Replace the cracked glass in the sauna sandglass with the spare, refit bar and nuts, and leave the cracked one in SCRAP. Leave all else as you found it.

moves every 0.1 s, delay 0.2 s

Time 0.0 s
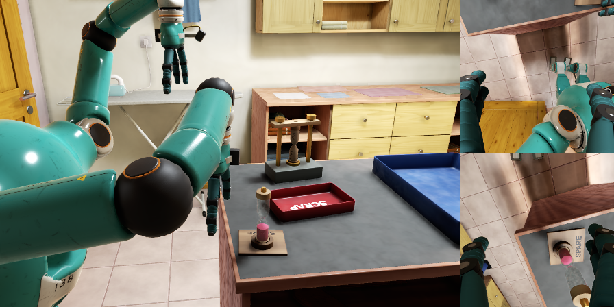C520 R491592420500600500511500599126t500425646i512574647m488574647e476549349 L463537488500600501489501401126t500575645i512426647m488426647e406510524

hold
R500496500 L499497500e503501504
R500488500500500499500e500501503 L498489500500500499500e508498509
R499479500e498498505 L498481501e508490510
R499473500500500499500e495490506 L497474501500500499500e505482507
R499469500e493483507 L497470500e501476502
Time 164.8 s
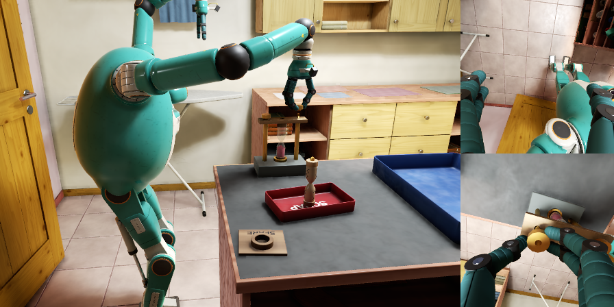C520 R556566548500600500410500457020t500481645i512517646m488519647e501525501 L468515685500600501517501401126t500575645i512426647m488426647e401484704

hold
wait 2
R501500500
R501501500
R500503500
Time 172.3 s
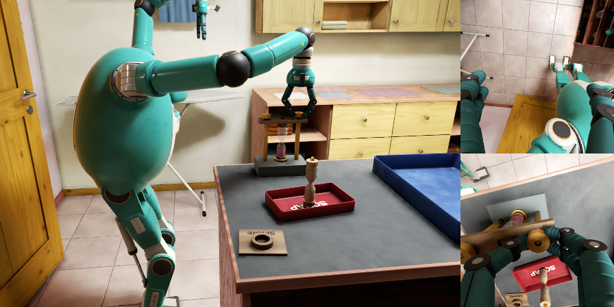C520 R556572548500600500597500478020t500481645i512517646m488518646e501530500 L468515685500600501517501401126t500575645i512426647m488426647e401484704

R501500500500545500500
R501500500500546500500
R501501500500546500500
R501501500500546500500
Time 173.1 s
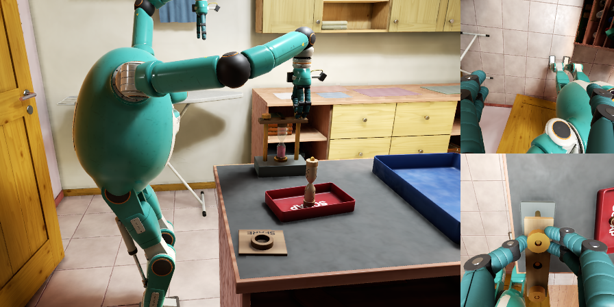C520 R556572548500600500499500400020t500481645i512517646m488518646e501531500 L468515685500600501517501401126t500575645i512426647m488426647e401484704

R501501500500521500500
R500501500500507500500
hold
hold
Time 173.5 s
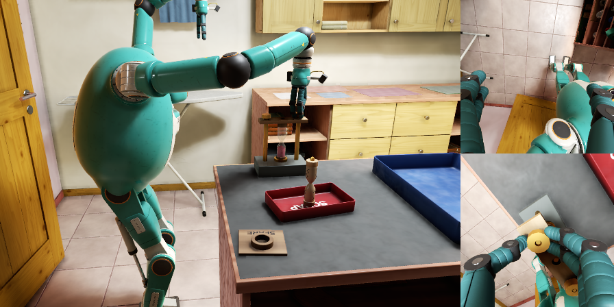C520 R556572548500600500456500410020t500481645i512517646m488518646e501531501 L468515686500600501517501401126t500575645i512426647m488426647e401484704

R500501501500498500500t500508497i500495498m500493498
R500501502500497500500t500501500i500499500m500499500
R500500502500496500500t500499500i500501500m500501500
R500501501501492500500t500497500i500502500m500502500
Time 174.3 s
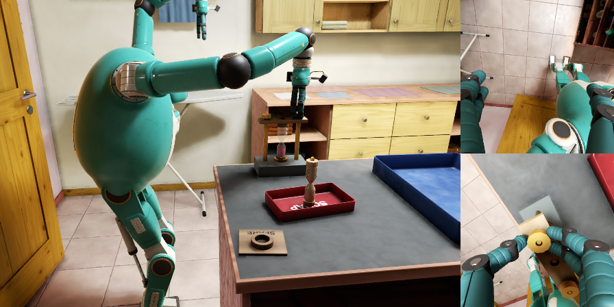C520 R556572549500600501483501401027t500477645i512521647m488522647e501531501 L468515685500600501517501401126t500575645i512426647m488426647e401484704

R500500500500441500500
R500500500500442500500t500499500i500501500m500501500
R500500499500442500500i500502500e500498499
R499500499500441500500
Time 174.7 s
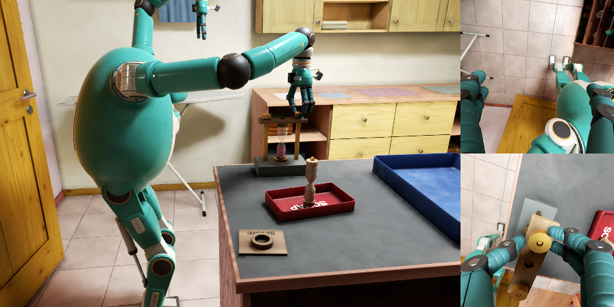C520 R556572549500600500555500416029t500476645i512522647m488523647e501532501 L468515685500600501517501401126t500575645i512426647m488426647e401484704

R499500499500442500500
R500500499500442500500t500499501
R500501499500442500500
R500500499500441500500t500499500e499499500
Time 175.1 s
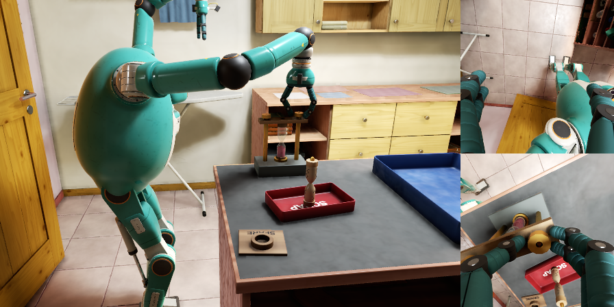C520 R555572548500600500600500497031t500475645i512524647m488524647e502532500 L468515685500600501517501401126t500575645i512426647m488426647e401484704

R501500499500441500500
R501499499500442500500
R501502500500442500500
R501500500500442500500
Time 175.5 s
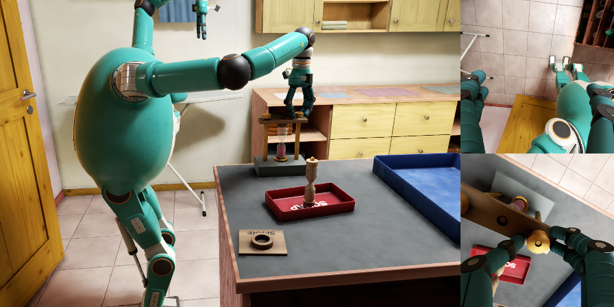C520 R556572548500600500575500566032t500474645i512524647m488524647e501532500 L468515685500600501516501401126t500575645i512426647m488426647e401484704

R500500500500442500500e500498500
R500500500500441500500
R501500500500442500500
R501500500500442500500
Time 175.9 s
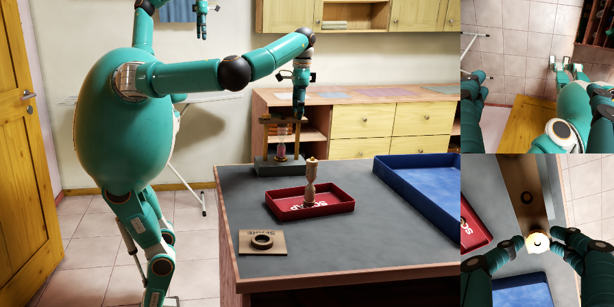C520 R556572548500600500488500599033t500474645i512524647m488524647e501532500 L468515685500600501517501401126t500575645i512426647m488426647e401484704

R501500501500442500500
R500500501500442500500e500499500
R500500501500441500500
R500500501500445500500
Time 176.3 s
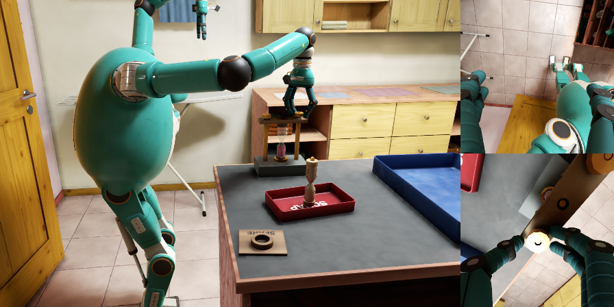C520 R556572548500600500424500565033t500474645i512524647m488524647e502533501 L468515685500600501517501401126t500575645i512426647m488426647e401484704

R500500501500466500500
R500500500500488500500
hold
hold
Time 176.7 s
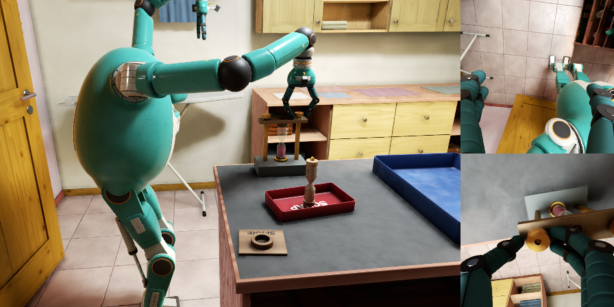C520 R556572549500600500400500498033t500474645i512524647m488524647e502533501 L468515685500600501517501401126t500575645i512426647m488426647e401484704

Rt500504500i500496500m500495500
R501500500500501500500i500495500m500494500
R501500500500504499500t500504500i500495500
R501500500500513499500t500504500i500495500m500496500
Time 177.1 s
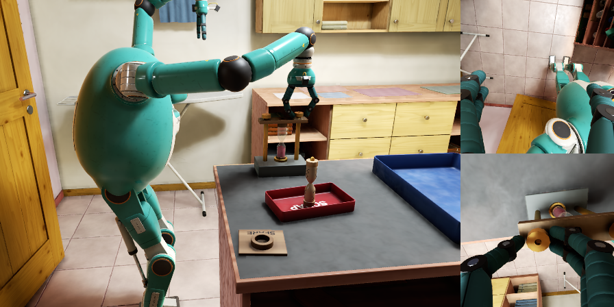C520 R556572548500600500400500497029t500476645i512523647m488522647e502533501 L468515685500600501517501401126t500575645i512426647m488426647e401484704

R500500499500523500500t500502499i500497499m500498499
R501501500500534500500t500508497i500492497m500493497
R501501500500541500500t500513495i500489496m500489496
R501500500500544500500t500511496i500490497
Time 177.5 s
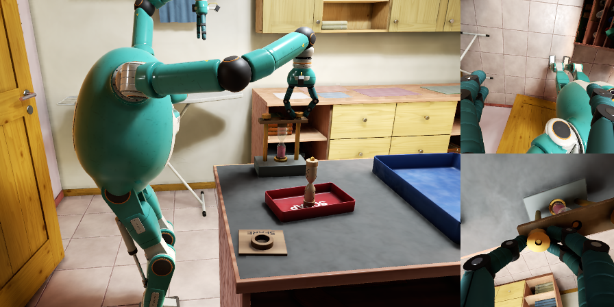C520 R556572548500600500402500521023t500479645i512520647m488519647e502533501 L468515685500600501517501401126t500575645i512426647m488426647e401484704

R500500500500545500500t500511496i500490497
R500500500500545500500
R500500500500545500500
R500500500500545500500m500492497
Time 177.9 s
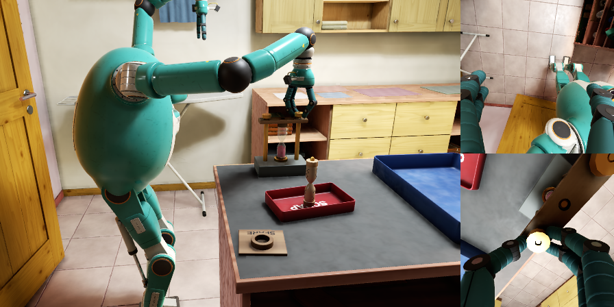C520 R556572548500600499442501581020t500481644i512519646m488517646e502534501 L468515685500600501517501401126t500575645i512426647m488426647e401484704

R500500500500546500500
R500500500500545500500i500491497
R500500500500545500500
R500500500500545500500t500512495i500490496m500491497
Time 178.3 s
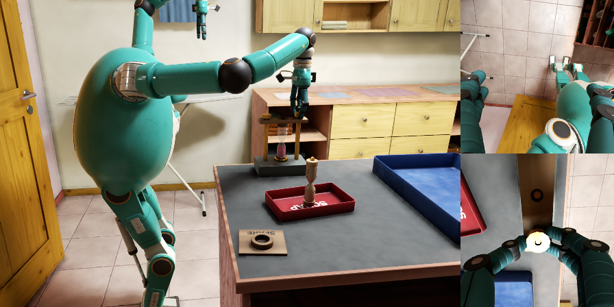C520 R556572548500600499504501600020t500481644i512519646m488517646e502535501 L468515685500600501517501401126t500575645i512426647m488426647e401484704

R500500500500545500500t500514495i500488496m500490497
R500500500500545500500t500516494i500487496m500488496
R500500500500545500500t500511496i500491497m500493497
R500500500500545500500i500492497
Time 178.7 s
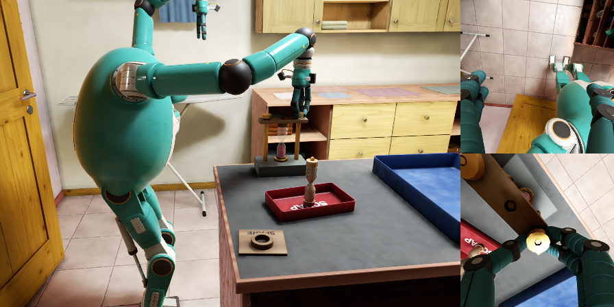C520 R556572548500600499565501576019t500481644i512519646m488516646e502535501 L468515685500600501517501401126t500575645i512426647m488426647e401484704

R500500500500545500500t500510496m500493498
R500500501500545500500m500493498
R500500501500545500500t500513495i500490497m500491497
R500500501500545500500t500512496i500491498m500493498
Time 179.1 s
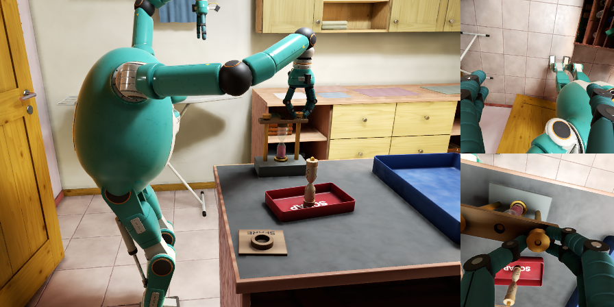C520 R556572548499600500596501528020t500480645i512519646m488517646e502536501 L468515685500600501517501401126t500575645i512426647m488426647e401484704

R500500500500545500500t500513495i500491497m500492497
R501500500500545500500
R501500500500545500500t500511496m500493498
R500500500500545500500t500512496
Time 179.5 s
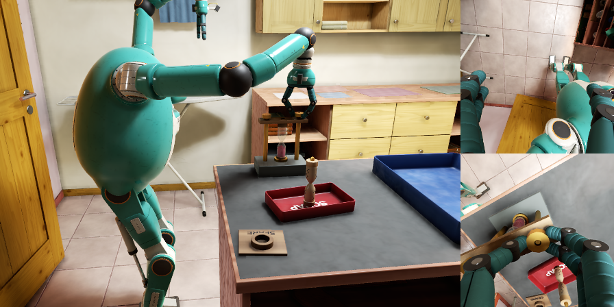C520 R556572548499600500593501463020t500480645i512519646m488516646e502537501 L468515685500600501517501401126t500575645i512426647m488426647e401484704

R500500500500545500500t500514495i500490497m500491497
R500500500500545500500t500512495i500491497m500492497
R500500500500545500500t500511496i500492497m500493497
R500500500500545500500t500510496m500494498
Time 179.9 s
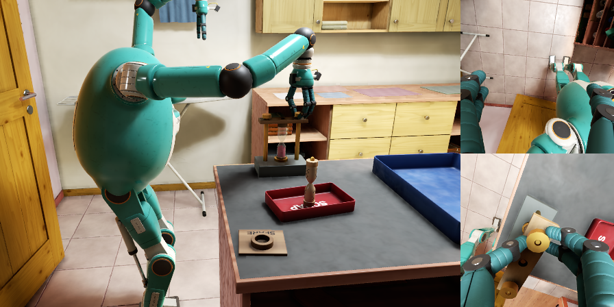C520 R556572548500600501550501414020t500481645i512519646m488516646e503538502 L468515686500600501517501401126t500575645i512426647m488426647e401484704

R500500500500545500500
R500500500500545500500
R500500500500542500500
R500500499500527500500
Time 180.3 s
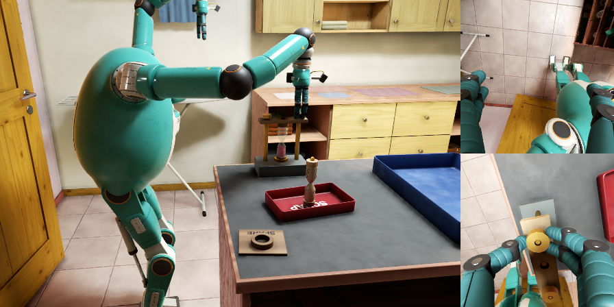C520 R556572548501600501479501402020t500480644i512519646m488517646e503539502 L468515686500600501517501401126t500575645i512426647m488426647e401484704

Rt500512496i500491497m500493498
hold
hold
R501500501t500506498i500496499m500496499e501495502
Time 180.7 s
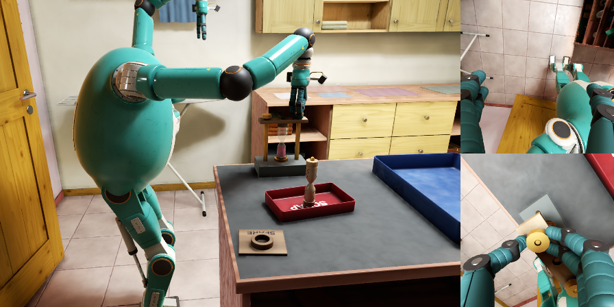C520 R556572548501600501456501410020t500480645i512519646m488516646e503540502 L468515686500600501517501401126t500575645i512426647m488426647e401484704

R501499502499498501500t500500499i500499500m500500499e501492503
R501499502499497501500t500498500i500501500m500501500e501492502
R501500502500492500500t500497500i500502500m500502500e499492499
R500499502500473499500t500496500i500503499m500503500e496482496
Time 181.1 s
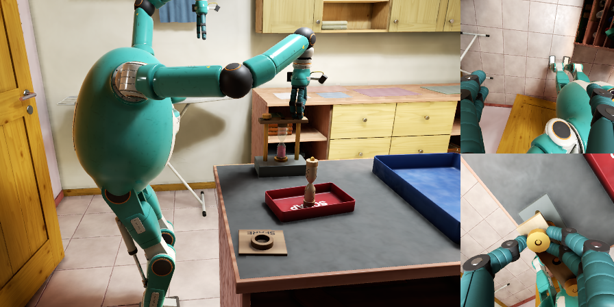C520 R556572549500600499458499409023t500479644i512520647m488518646e503537502 L468515685500600501516501401126t500575645i512426647m488426647e401484704

R500499501500454499500t500498500e496482496
R500500500500444500500
R499501500500442501500
R500500500500442500500m500501500
